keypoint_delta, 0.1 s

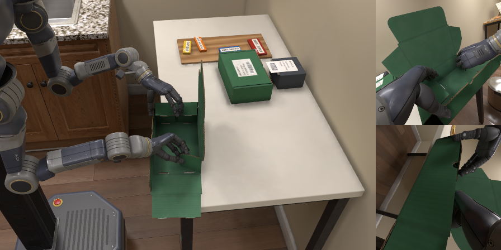R -22 932 772, 74 63 -22, 31 -4 95, 0, tips 10 41 123, 21 53 126, 4 53 124, -13 54 122, -27 50 109. L -83 887 945, 16 89 -42, -90 31 31, 94, tips 15 8 124, 21 -102 125, 4 -102 126, -13 -102 122, -28 -101 103. Base. Camera 973, 0 71 71, 100 0 0

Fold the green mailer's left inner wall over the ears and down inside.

R501504500498501500498501500t507529486i498478489m500492496r500499500l500500500 L498500501509500498505502512t500499500i500500500m500500499r500500500l500500500 B500500500
